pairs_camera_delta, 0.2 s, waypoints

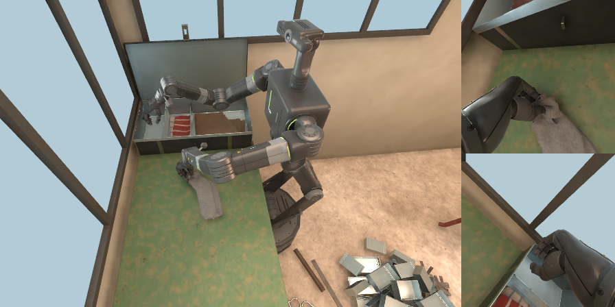R -396 -163 1267, -7 65 76, -95 19 -24, 17, tips 15 31 124, 21 63 125, 4 63 125, -13 63 122, -27 65 110. L -218 107 1332, 19 73 65, 76 32 -57, 1, tips 15 -39 125, 22 -55 127, 3 -55 126, -13 -47 121, -28 -49 109. Base. Camera 1933, 0 -64 -77

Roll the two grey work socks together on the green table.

R: position x=+0 y=+0 z=+0 rotation rx=+0.0 ry=+0.0 rz=+0.0 grip=-1 thumb thumb_x=+0 thumb_y=+0 thumb_z=+0 index index_x=+0 index_y=+0 index_z=+0 middle middle_x=+0 middle_y=+1 middle_z=+0 ring ring_x=+0 ring_y=+0 ring_z=+0 little little_x=+0 little_y=+0 little_z=+0 | L: position x=-8 y=+0 z=+10 rotation rx=-0.6 ry=+0.5 rz=-0.9 grip=-1 thumb thumb_x=+5 thumb_y=-41 thumb_z=-23 index index_x=-3 index_y=+25 index_z=-12 middle middle_x=+3 middle_y=+12 middle_z=-6 ring ring_x=+0 ring_y=+0 ring_z=+0 little little_x=+0 little_y=+0 little_z=+0 | base forward=+0 left=+0 turn_left=+0.0
